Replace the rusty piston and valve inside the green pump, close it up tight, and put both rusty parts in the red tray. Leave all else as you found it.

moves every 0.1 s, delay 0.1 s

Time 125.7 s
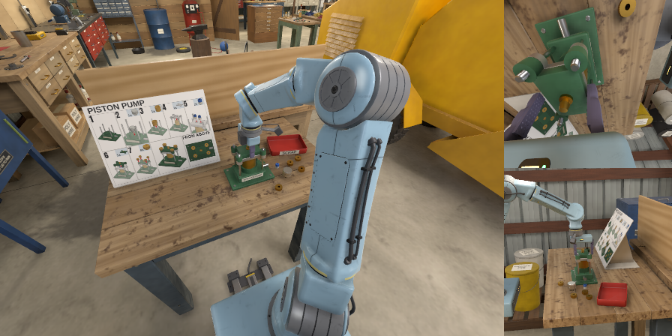C543 R500609384500600500536500407070e538524319

hold
R500499500500500500472
hold
hold
hold
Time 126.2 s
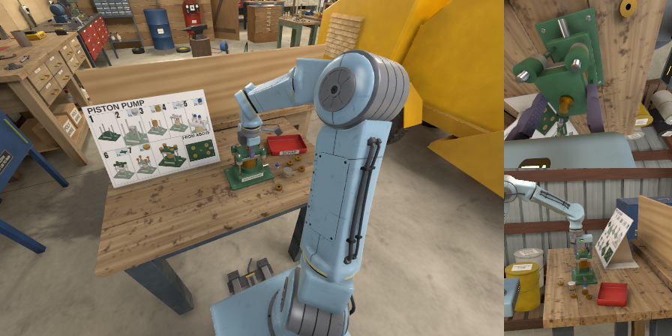C543 R500609384500600500536500407057e538525320

hold
hold
hold
hold
R501492500
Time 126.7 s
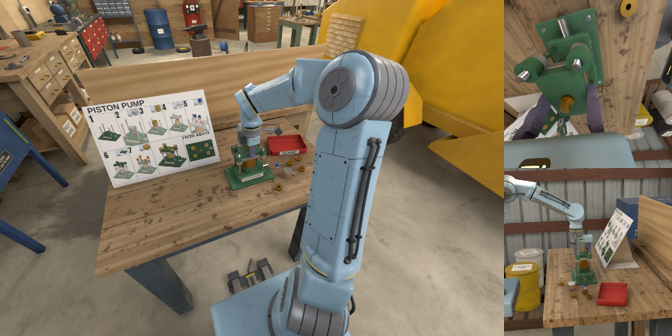C543 R500609384500600500536500407055e538525320

R500484500
R500475500
R500472499
R499470496
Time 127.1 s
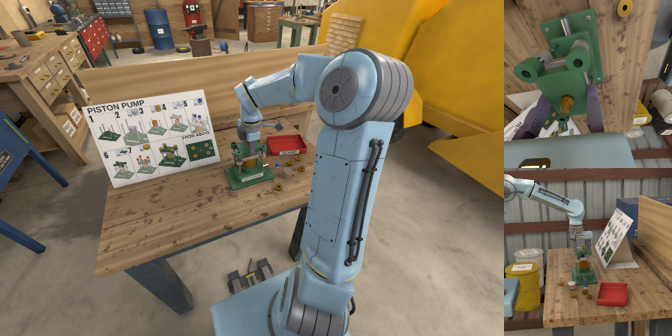C543 R500604385500600500536500407055e537523317

R496473491
R492483480
R487495468
R484507459
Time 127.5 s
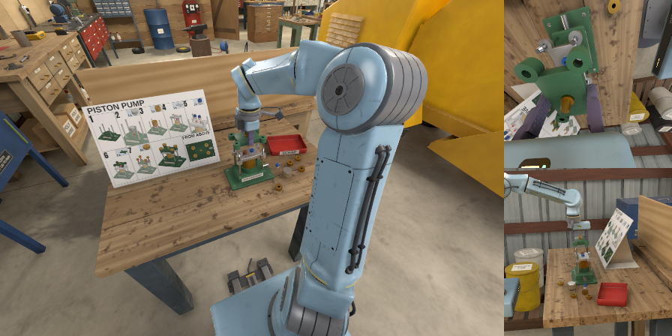C543 R499592380500600500536500407055e535520309

R482516454
R481521452
R482524455
R485532461
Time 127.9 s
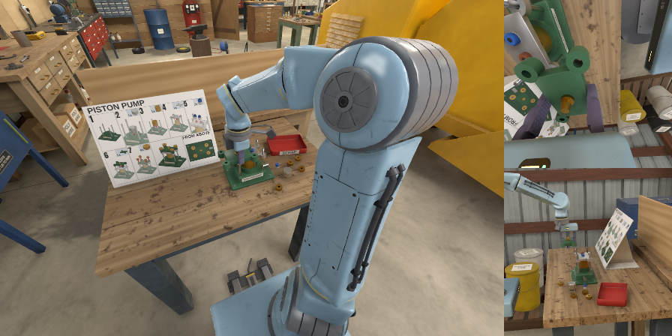C543 R492597364500600500536500407055e530516296

R489540470
R493547482
R497552491
R499550498
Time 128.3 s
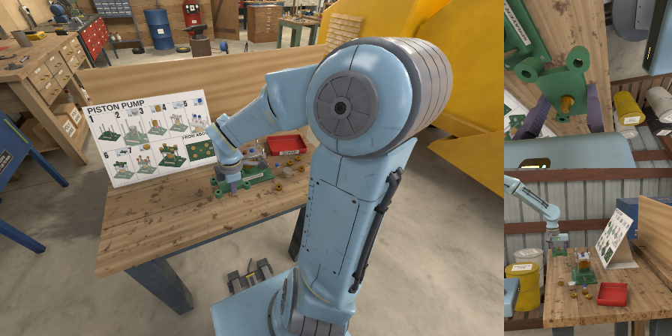C543 R485615348501600500536499407055e528516297

R499545500
R500533500
R500519500
R500511500
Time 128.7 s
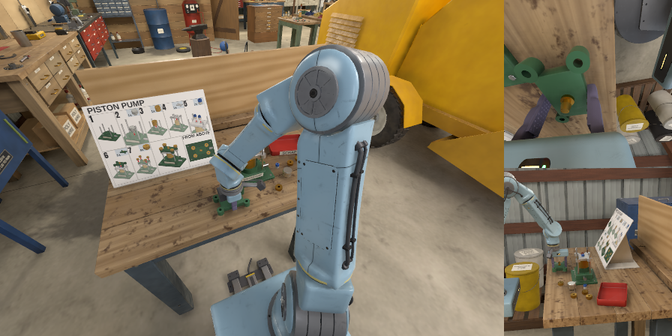C543 R485635347500600499536499407055e527522314

R500508500
R500504500
hold
hold
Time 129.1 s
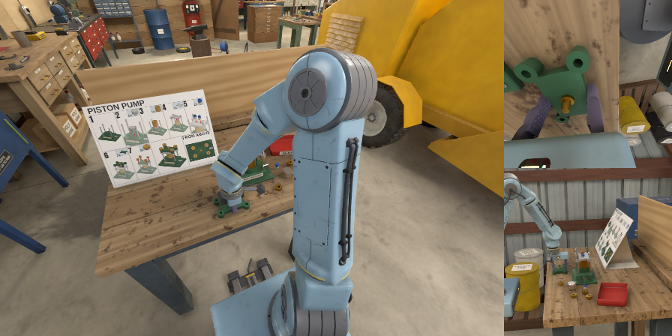C543 R485638347500600500536500407055e525523316

R500502500
R500502500500500500515
hold
hold
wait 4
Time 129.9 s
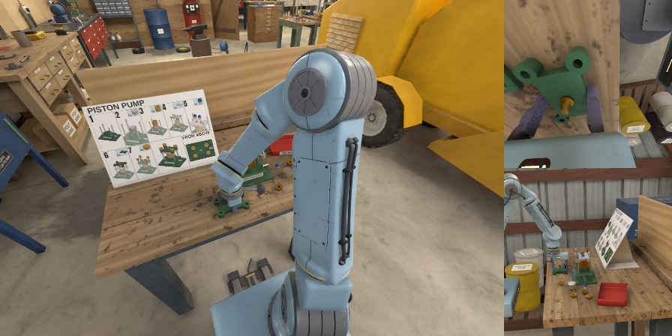C543 R485638347500600500536500407066e525523317

hold
R501498500
R501492499
R501484498
